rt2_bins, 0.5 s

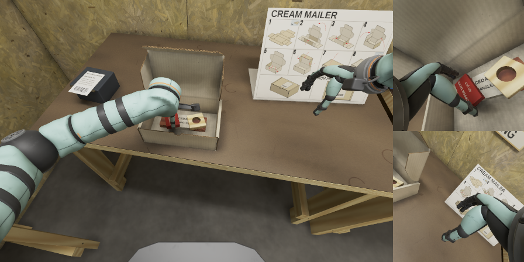R 487 -282 983, 2 18 -98, 100 3 2, 66, tips 13 0 105, 18 78 106, 3 78 105. L 565 86 828, 0 0 -100, -97 -23 0, 81, tips 13 9 103, 17 -86 105, 3 -88 105. Base. Head 0 45. Camera 164 -3 1310, 57 0 -82, 0 -100 0

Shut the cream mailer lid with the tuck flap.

0 168 219 160 117 104 107 104 128 131 128 128 125 128 128 125 128 91 143 185 127 130 123 19 128 122 129 128 131 128 128 131 128 128 128 128 128 128
